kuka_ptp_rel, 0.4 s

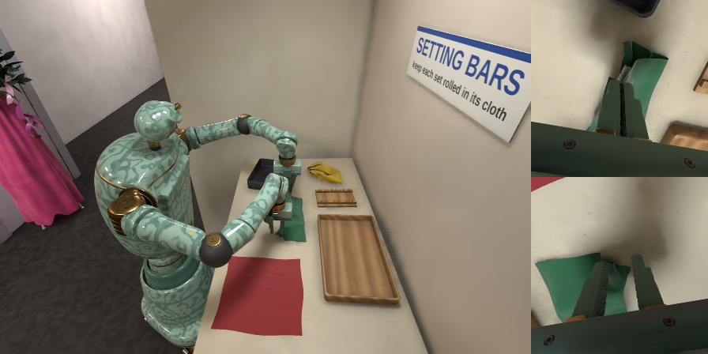R joints 99 27 -83 91 126 -118 15, 546 -116 52, -1 0 -100, -100 4 1, 27. L joints 112 19 -93 74 -118 112 107, 589 92 102, -1 -1 -100, 100 -3 -1, 2. Torso joints 226. Base. Camera 577 -816 786, -7 82 -57, 100 5 -5

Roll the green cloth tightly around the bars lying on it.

R: PTP_REL {A1 0.64, A2 0.44, A3 -0.16, A4 1.03, A5 0.80, A6 -0.22, A7 0.75}
R: GRIP(29.9)
L: PTP_REL {A1 1.80, A2 -2.48, A3 -0.64, A4 -5.80, A5 0.85, A6 1.56, A7 -4.12}
L: GRIP(3.0)
